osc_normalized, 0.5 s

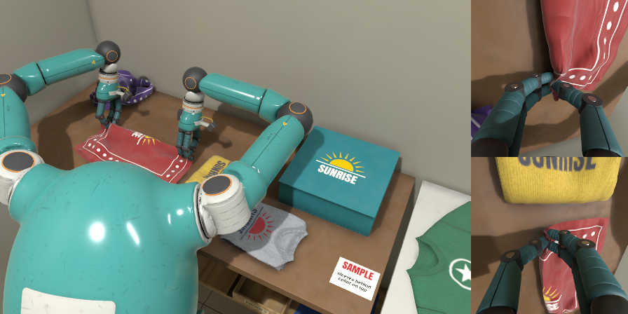R 430 -63 32, -26 10 -96, -91 32 28, 0, tips 0 -9 146, 12 4 146, -12 3 147. L 535 230 31, -26 9 -96, -91 30 27, 0, tips 0 11 145, 12 -2 146, -12 -2 146. Base. Camera -488 -357 897, 73 12 -68, 16 -99 0

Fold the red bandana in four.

[0.082, -0.027, -0.037, 0.000, 0.006, 0.002, 0.99, 0.000, 0.000, 0.000, 0.000, 0.000, 0.000, 0.000, 0.000, 0.000, 0.082, -0.029, -0.036, 0.000, 0.000, 0.000, 1.00, 0.000, 0.000, 0.000, 0.000, 0.000, 0.000, 0.000, 0.000, 0.000, 0.000, 0.000, 0.000]
